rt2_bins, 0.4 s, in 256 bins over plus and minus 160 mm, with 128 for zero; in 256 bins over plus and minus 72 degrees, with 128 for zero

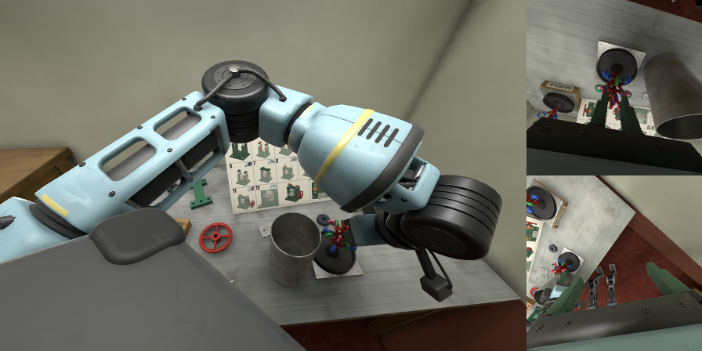R 535 -257 384, 0 0 -100, 0 -100 0, 110. L 460 6 166, 31 26 -91, -65 76 -1, 21. Base. Head 36 41. Camera 172 50 522, 61 44 -66, 59 -81 0

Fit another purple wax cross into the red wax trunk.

0 128 128 128 128 128 128 0 114 119 147 127 129 130 207 128 128 128 128 128
